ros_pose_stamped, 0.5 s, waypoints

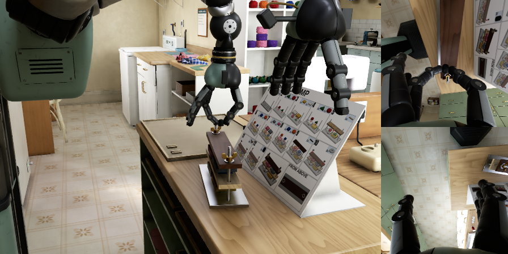R 456 -372 342, 0 0 -100, 0 100 0, 126, tips 0 -75 145, 23 74 147, 0 74 147, -23 74 147. L 449 -11 207, -3 2 -100, 96 -28 -3, 10, tips 0 16 145, 23 -80 144, 0 -11 147, -23 -79 145. Base. Camera 96 -875 461, 29 91 -28, 95 -30 0
right_pose: {position: {x: 0.4558, y: -0.3720, z: 0.3423}, orientation: {x: 0.000, y: -1.000, z: 0.001, w: 0.001}}
right_gripper: {position: 0.1261}
right_thumb: {thumb_x: 0.0000, thumb_y: -0.0753, thumb_z: 0.1451}
right_index: {index_x: 0.0230, index_y: 0.0737, index_z: 0.1467}
right_middle: {middle_x: 0.0000, middle_y: 0.0737, middle_z: 0.1467}
right_ring: {ring_x: -0.0230, ring_y: 0.0737, ring_z: 0.1467}
left_pose: {position: {x: 0.4491, y: -0.0108, z: 0.2066}, orientation: {x: -0.799, y: -0.601, z: 0.005, w: 0.014}}
left_gripper: {position: 0.0098}
left_thumb: {thumb_x: 0.0000, thumb_y: 0.0162, thumb_z: 0.1447}
left_index: {index_x: 0.0230, index_y: -0.0805, index_z: 0.1443}
left_middle: {middle_x: 0.0000, middle_y: -0.0113, middle_z: 0.1466}
left_ring: {ring_x: -0.0230, ring_y: -0.0793, ring_z: 0.1448}
base: {forward: 0.0000, left: 0.0000, turn_left: 0.000}

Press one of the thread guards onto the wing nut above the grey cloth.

right_pose: {position: {x: 0.4551, y: -0.3720, z: 0.3424}, orientation: {x: 0.000, y: -1.000, z: 0.001, w: 0.001}}
right_index: {index_x: 0.0230, index_y: 0.0736, index_z: 0.1468}
right_middle: {middle_x: 0.0000, middle_y: 0.0736, middle_z: 0.1468}
right_ring: {ring_x: -0.0230, ring_y: 0.0736, ring_z: 0.1468}
left_pose: {position: {x: 0.4431, y: -0.0893, z: 0.1964}, orientation: {x: -0.783, y: -0.622, z: 0.003, w: 0.008}}
left_gripper: {position: 0.0000}
left_thumb: {thumb_x: 0.0000, thumb_y: 0.0082, thumb_z: 0.1420}
left_index: {index_x: 0.0230, index_y: -0.0801, index_z: 0.1445}
left_middle: {middle_x: 0.0000, middle_y: 0.0015, middle_z: 0.1409}
left_ring: {ring_x: -0.0230, ring_y: -0.0792, ring_z: 0.1449}
base: {forward: 0.0001, left: -0.0001, turn_left: 0.000}
